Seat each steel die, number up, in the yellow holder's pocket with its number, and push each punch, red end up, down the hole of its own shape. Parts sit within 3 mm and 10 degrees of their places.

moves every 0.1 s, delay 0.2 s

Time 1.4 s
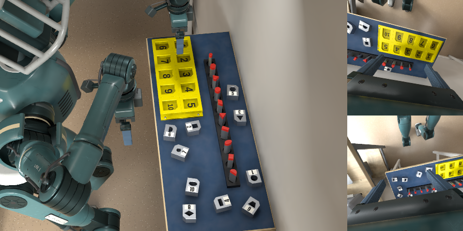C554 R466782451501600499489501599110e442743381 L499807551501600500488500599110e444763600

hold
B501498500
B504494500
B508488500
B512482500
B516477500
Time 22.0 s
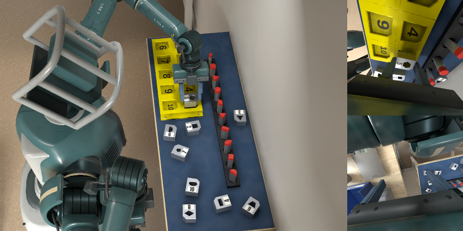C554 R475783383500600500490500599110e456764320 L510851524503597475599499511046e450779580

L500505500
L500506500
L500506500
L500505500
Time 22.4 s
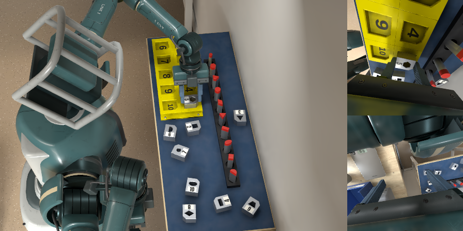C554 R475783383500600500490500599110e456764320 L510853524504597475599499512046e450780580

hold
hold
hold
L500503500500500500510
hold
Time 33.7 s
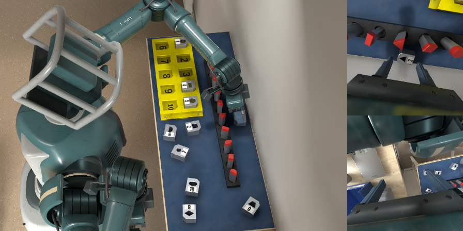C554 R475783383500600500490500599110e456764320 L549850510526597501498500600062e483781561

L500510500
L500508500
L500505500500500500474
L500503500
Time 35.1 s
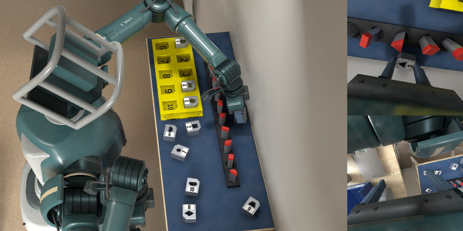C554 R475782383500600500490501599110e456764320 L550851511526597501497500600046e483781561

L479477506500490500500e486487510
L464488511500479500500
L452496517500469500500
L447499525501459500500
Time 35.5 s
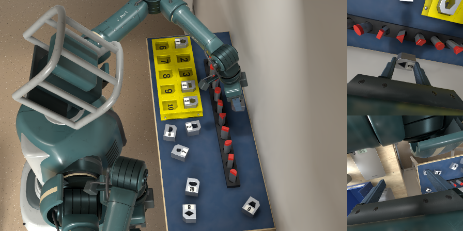C554 R475783383500600500490500599110e456764320 L545837512526597502490500600046e479774563

L447500533501452501500
L454500541500449501500
L462500548500449501500
L470503555500450501500e464508517
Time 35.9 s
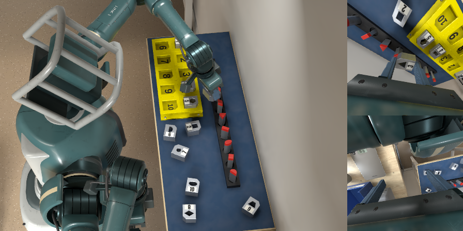C554 R475782383500600500490500599110e456764320 L523836522521596516437500578046e467774572

L476507557500453500500e463509515
L483513552501463500500
L488520542501474501500
L494526528500484501500
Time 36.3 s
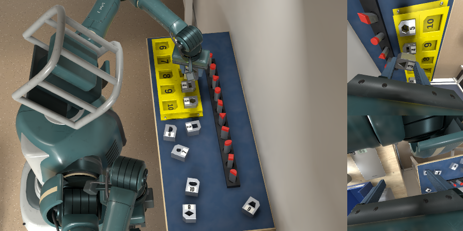C554 R475782383500600500490500599110e456764320 L510837544505597525401501516046e451777580

L497527516500492500500
L499518507
L500507501
hold
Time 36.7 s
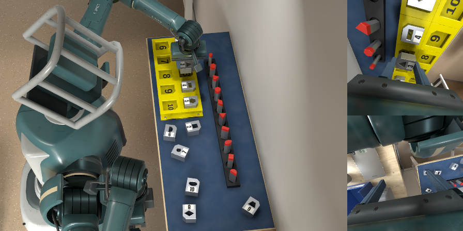C554 R475783383500600500490500599110e456764320 L506848558497597525401500489046e445782582

hold
hold
L500501501501500499500
L499504501
L499506500
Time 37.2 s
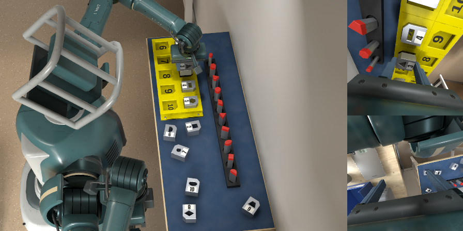C554 R475783383500600500490500599110e456764320 L506850558497597525401500488046e445783582

L499506500
L500505500
L500505500
L500505500
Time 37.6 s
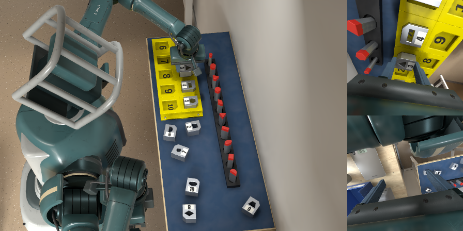C554 R475783383500600500490500599110e456764320 L506852558498597526401501488046e445783582

L500505500
hold
L500501500
hold
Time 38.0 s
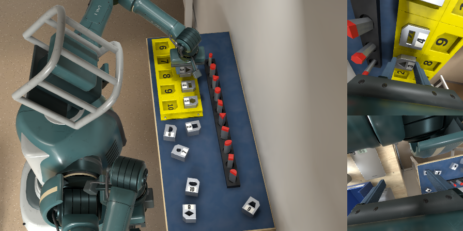C554 R475782383500600500490500599110e456764320 L506855558498597526401501488046e445784582

hold
L500502500500500500510
hold
hold
hold
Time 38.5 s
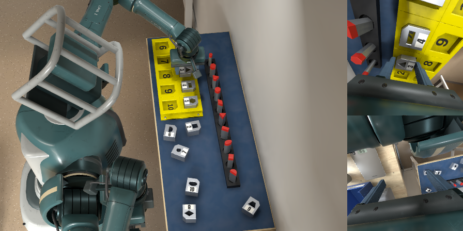C554 R475783383500600500490500599110e456764320 L506855558498597526401501488055e445784582

L500494500
L500483500
L500476496
L500475489
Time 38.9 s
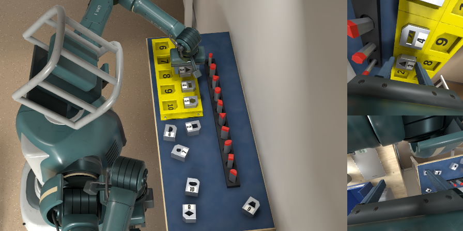C554 R475783383500600500490500599110e456764320 L506852558498597526401501488056e445783582

L501481476499501500500e512490496
L502489463498502500500
L502496451498503500500
L502499443497503500500
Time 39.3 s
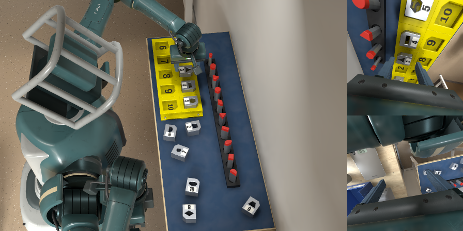C554 R475783383500600500490501599110e456764320 L506844551499597525401501489056e446781581

L502500439496504501500
L502501438495505501500e542493479
L502501438494505500500e541493475
L502500438494505500500e541494470
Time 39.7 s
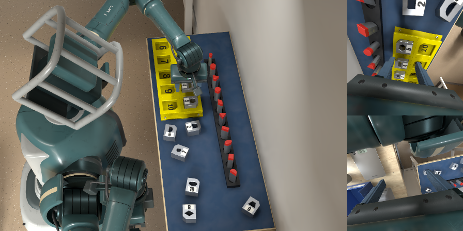C554 R475782383500600499490501599110e456764320 L507844526499598521400500495056e462778575

L502500438494506500500e540496466
L503501438494506500500e538498464
L503501438494505500500
L502500437494505501500
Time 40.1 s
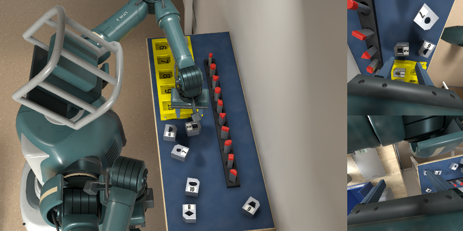C554 R475783383500600500490501599110e456764320 L508844499501599513400500504056e480775563

L502500438495505501500
L503501438495505500500
L503503440496504500500
L502506444496504500500e518504452
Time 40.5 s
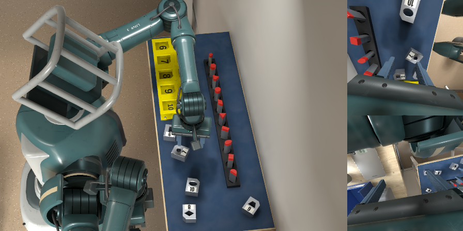C554 R475783383500600499490501599110e456764320 L509844472500600505401500511056e495776544

L502510454
L502516468498501500500
L502515482498501500500
L501509493
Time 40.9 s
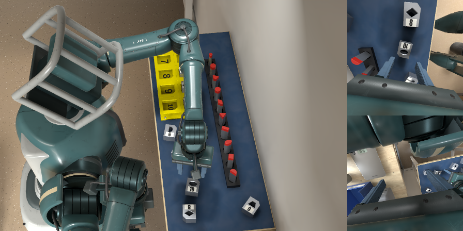C554 R475783383500600500490501599110e456764320 L510848448500600501401500516056e504780521

hold
hold
hold
L502506500
L503512499
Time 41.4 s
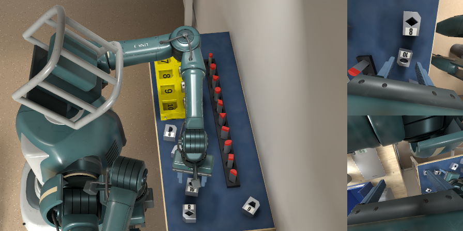C554 R475783383500600500490500599110e456764320 L510851446500600500401500516056e504781519

L502513499500499500500
L500511499
L500508500
L500505500500500500473
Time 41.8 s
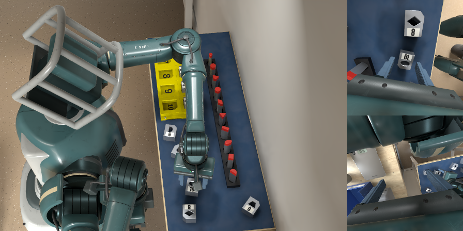C554 R475783383500600500490500599110e456764320 L511855446500600500401500516056e504783519

hold
L500501500
hold
hold
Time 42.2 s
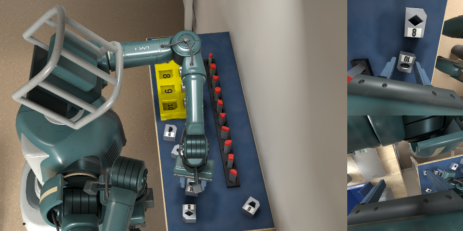C554 R475783383500600500490500599110e456764320 L511857446500600500401500515043e505785518

hold
L500499500
L500490502500501500500
L500481507500502500500
L501476517500505500500
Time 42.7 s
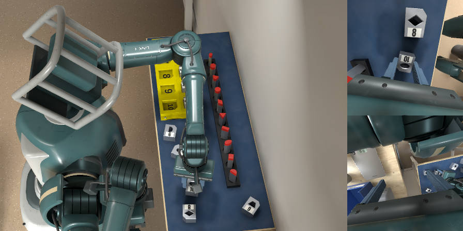C554 R475783383500600500490500599110e456764320 L511857446500600500401500515038e505785518

L501477528500509500500
L501482540500515500500
L499488551500521500500
L497492557500527500500
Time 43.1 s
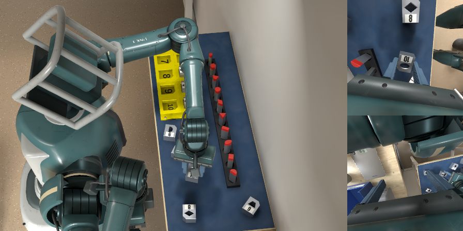C554 R475783383500600500490500599110e456764320 L512847458500600500404500529038e501779531

L495495558500530500500
L493498558500532500500e466498549
L490498558500534500500e460498548
L487498557500534500500e456500544
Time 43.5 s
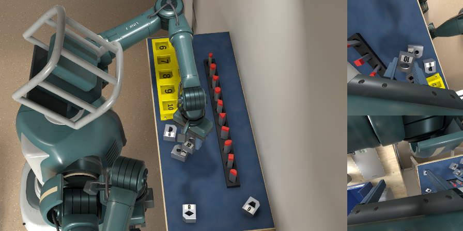C554 R475783383500600500490500599110e456764320 L509845483501600499426501567038e489778554

L484498556500532500500
L480498554501529500500
L477499550501526500500
L477501540500520501500
